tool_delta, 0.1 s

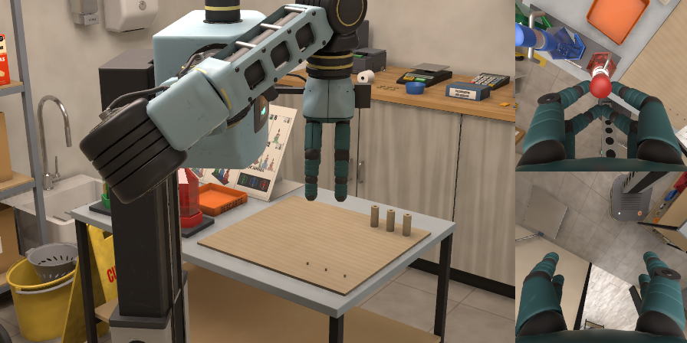R 89 327 921, 0 100 0, 11 0 99, 112, tips 19 -66 131, 19 66 131, -19 66 131, -19 -66 131. L -216 552 1898, -1 100 9, 99 2 -10, 21, tips 18 18 130, 19 -19 131, -19 -4 125, -19 6 126. Base. Camera 839, 0 33 94, 100 1 0

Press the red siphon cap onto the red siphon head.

R500500500i500500500m500500500r500500500 L502500509500501500485t500470485i501546467m500528479r500471479 B500500500
